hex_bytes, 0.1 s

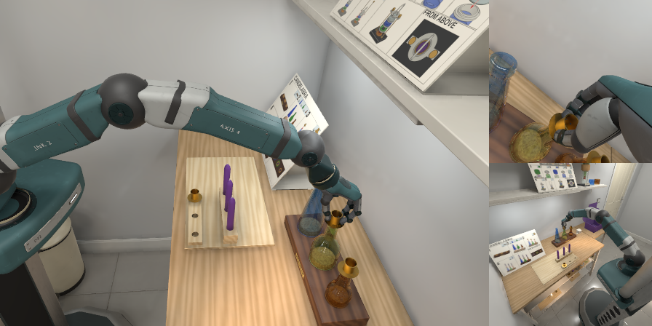R 267 593 611, 1 100 0, 100 -1 6, 17, tips 16 30 124, 21 62 124, 3 62 125. Base. Camera 793, 4 59 81, 100 -7 0

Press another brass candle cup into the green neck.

7FC8007C3800800800F92800800800800800800800800800800800800
